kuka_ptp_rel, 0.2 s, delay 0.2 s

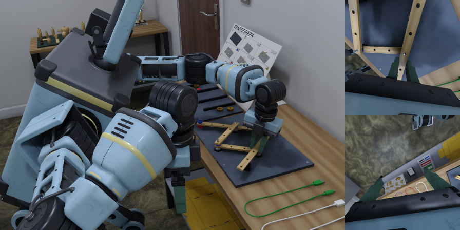R joints 145 81 -81 125 -67 114 -130, 349 -384 231, 0 -1 -100, 0 100 -1, 110. L joints 120 1 -89 54 92 -99 -69, 585 15 56, -15 9 -99, 83 -53 -17, 19. Torso joints 343. Base. Camera 386 -996 744, -6 88 -48, 100 3 -8

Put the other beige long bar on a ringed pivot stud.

L: PTP_REL {A1 -0.38, A2 4.14, A3 0.57, A4 8.16, A5 -1.68, A6 3.77, A7 3.91}
L: GRIP(0.0)
